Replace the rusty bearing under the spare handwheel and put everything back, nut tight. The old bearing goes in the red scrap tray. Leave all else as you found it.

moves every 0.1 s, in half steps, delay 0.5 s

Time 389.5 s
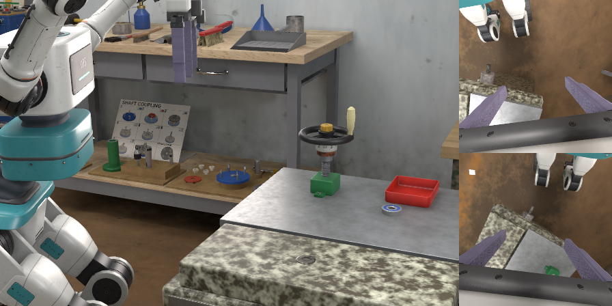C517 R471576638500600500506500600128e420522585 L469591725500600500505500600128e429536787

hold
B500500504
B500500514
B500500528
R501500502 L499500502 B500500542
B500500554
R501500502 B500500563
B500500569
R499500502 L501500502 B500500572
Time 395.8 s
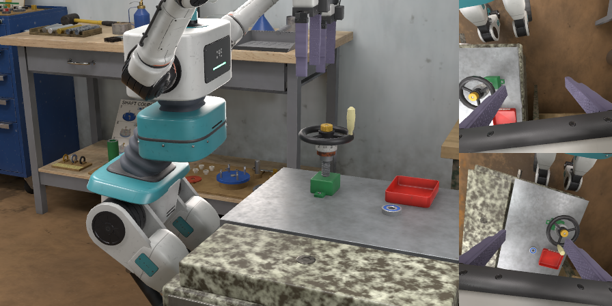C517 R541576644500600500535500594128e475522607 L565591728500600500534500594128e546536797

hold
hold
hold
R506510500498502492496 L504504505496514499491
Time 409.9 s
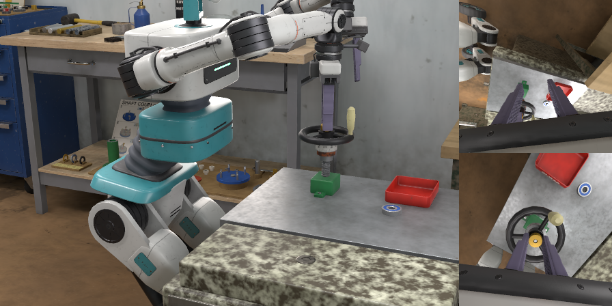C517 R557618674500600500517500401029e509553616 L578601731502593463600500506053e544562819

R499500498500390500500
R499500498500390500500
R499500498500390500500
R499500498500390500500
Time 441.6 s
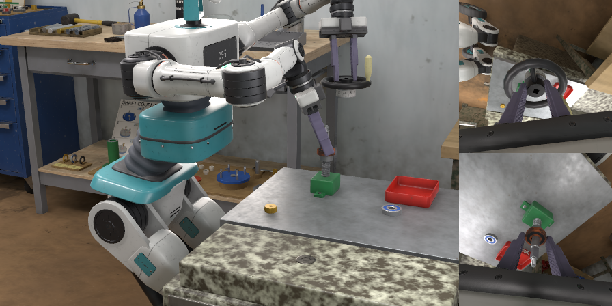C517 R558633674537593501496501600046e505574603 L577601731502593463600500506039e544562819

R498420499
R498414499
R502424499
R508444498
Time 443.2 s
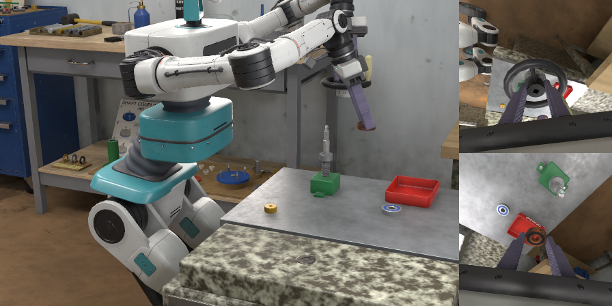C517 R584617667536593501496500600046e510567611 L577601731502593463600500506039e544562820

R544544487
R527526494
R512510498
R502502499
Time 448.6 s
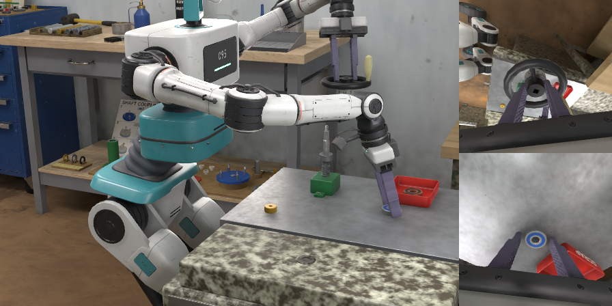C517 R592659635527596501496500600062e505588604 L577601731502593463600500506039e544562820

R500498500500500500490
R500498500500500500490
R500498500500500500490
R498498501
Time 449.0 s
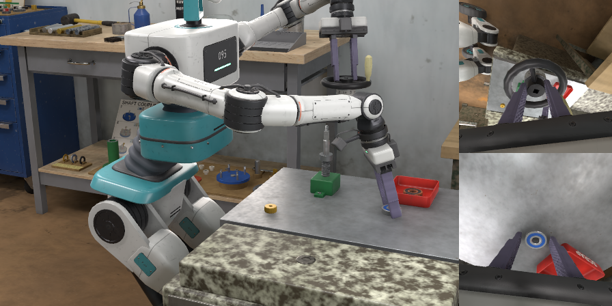C517 R592659635527596501496500600045e505588604 L577601731502593463600500506039e544562820

hold
hold
hold
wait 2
R500486500
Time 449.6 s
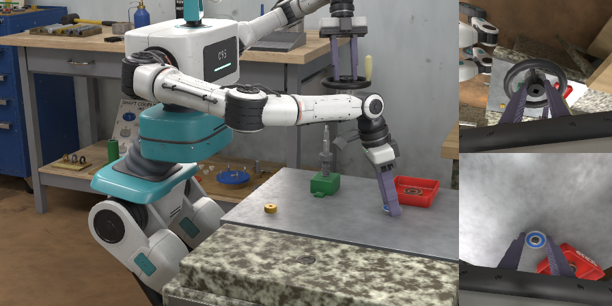C517 R592659635527596501496500600045e505588604 L577601731502593463600500506039e544562820

R498470501
R493446506
R487426512
R473416529
R461416543
R452418550
R449420553
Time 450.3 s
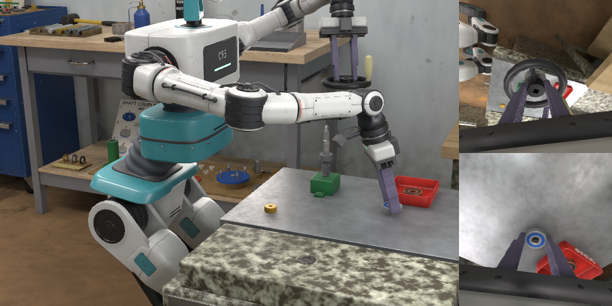C517 R592655635527596501496500600045e505585604 L577601731502593463600500506039e544562820

R450422555
R450422555
R448422555
R448424557
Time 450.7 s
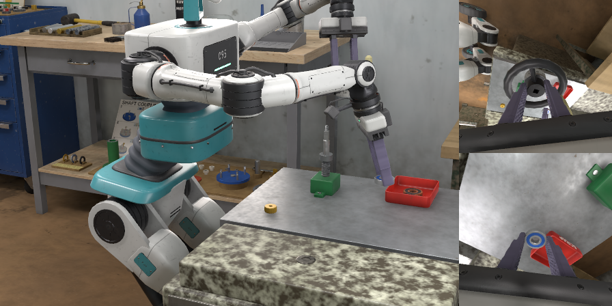C517 R586637642528596501496500600045e503576601 L577601731502593463600500506039e544562820

R442442563
R439462567
R445484558
R454500547
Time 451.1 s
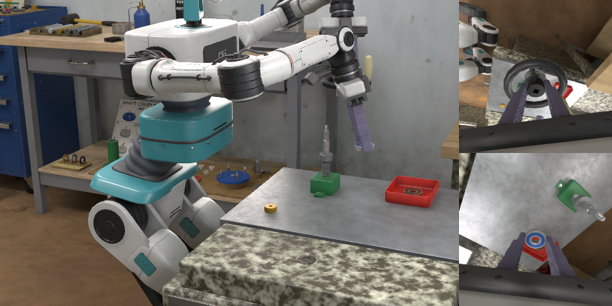C517 R575620654528596501496500600045e503567602 L577601731502593463600500506039e544562820

R471514530
R488518514
R497512503
hold
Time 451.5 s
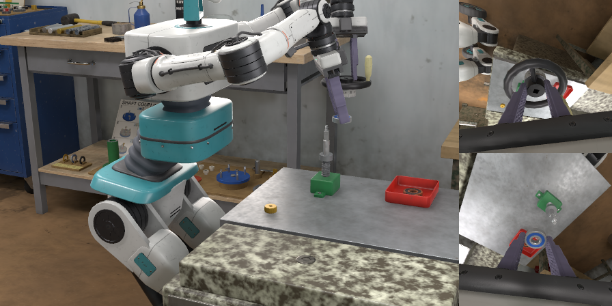C517 R563609668528596501496500600045e505561606 L577601731502593463600500506039e544562820

hold
hold
R498510501
R498524501499500498500
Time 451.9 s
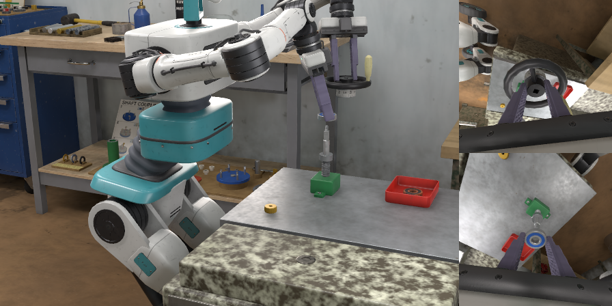C517 R558612674527596501496500600045e506561607 L577601731502593463600500506039e544562820

R498532501
R498534501
R498536501
R500536500
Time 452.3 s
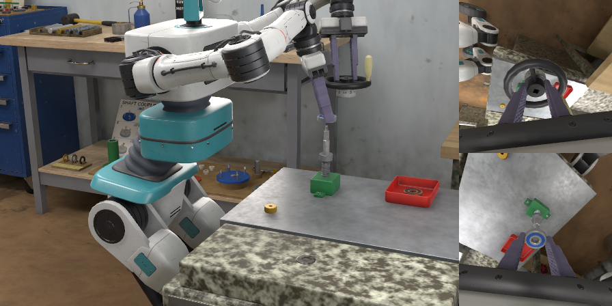C517 R558613674527596501496500600045e506562607 L577601731502593463600500506039e544562820

R500536500
R499538498
R498540499
R498540501
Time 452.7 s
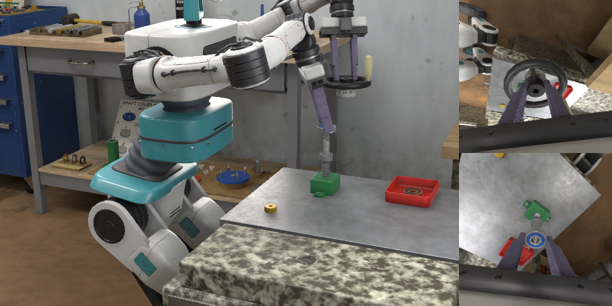C517 R558621674528596501496500600045e506566606 L577601731502593463600500506039e544562820

R498530501
R498520501
hold
hold
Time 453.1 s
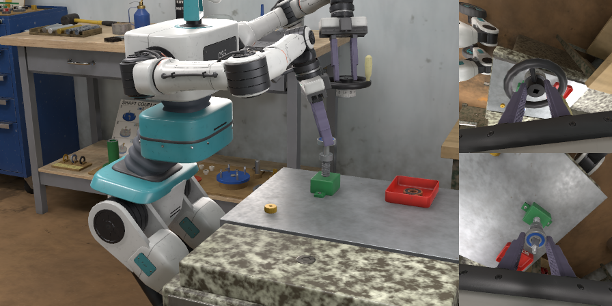C517 R558630674528596501496500600045e506570606 L577601731502593463600500506039e544562820

R498504499
hold
R498504499500500500517
hold
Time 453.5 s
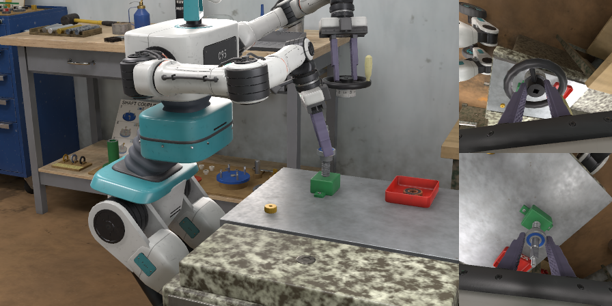C517 R558634674528596501496500600045e506573605 L577601731502593463600500506039e544562820

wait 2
R500500500
hold
R498496501 L498490499
R492488500 L495490491
R481478499 L491490478
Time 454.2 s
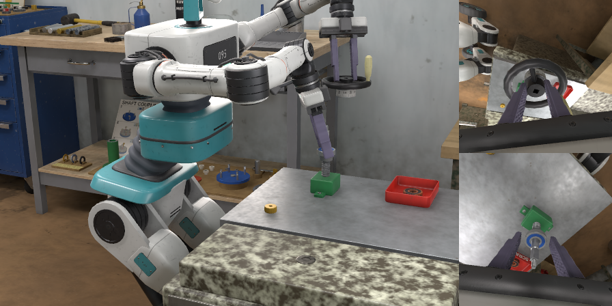C517 R558635674528596501496500600062e506573605 L577601731502593463600500506039e544562820

R457474496 L482490455
R433476493 L477490436
R419486481499496504500 L469490419
R418502464498492509497 L467490412e534460440
R428526442496488516500 L466490408e532456434
R440544424496484520500 L466488408e530458426
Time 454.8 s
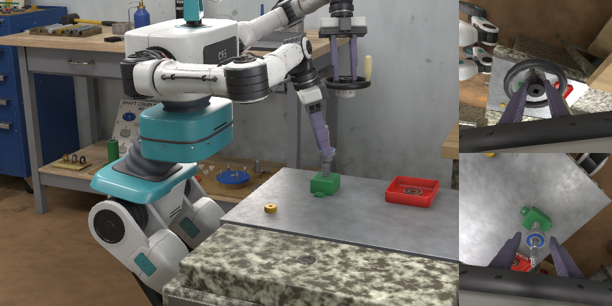C517 R555632674528596501496500600062e505571604 L576600727502593463600500506039e547560817

R445552416496480522500 L466488408e527462423
R445552416496480522500 L468488407e524466420
R451546421496482520500 L468488409e519468419
R456542432497484518500 L470490415e512472421
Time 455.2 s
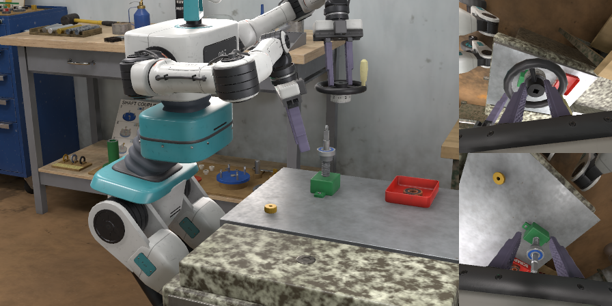C517 R538630668525597501492501600062e496571595 L570600709502593463600500506039e554552804

R469530451498488513500 L476498434e509484439
R480518468498492507497 L485508457e506494458
R492506486 L494512481e502498480
R497502497498500501500 L500512494e501502498
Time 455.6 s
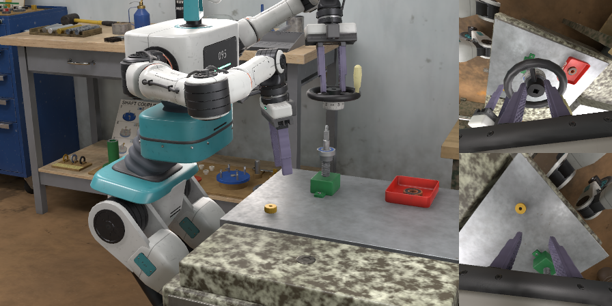C517 R526641650509600501477501597059e481578584 L562600689502593463600500506039e560544786

L502504501e501504502
Le501502502
L499490502
hold
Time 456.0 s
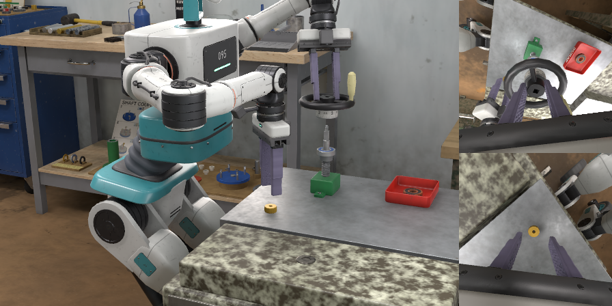C517 R520647641501600501469499595059e474580580 L557602675502593463600500506039e561542775

hold
hold
hold
R500512500500500500496 L501500502500500500500
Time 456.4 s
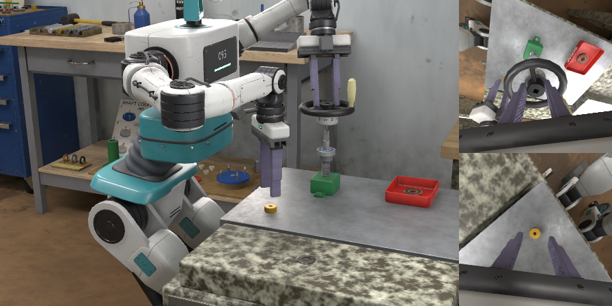C517 R520648641500600500469500595056e474580581 L557605675502593463600500506039e561543775

R499526498500500500488 L502512501502500501500
R499540498 L502522499502500499500
R499548498 L500524500
R500542500 L496524501
R500528500 L499524502e503508497
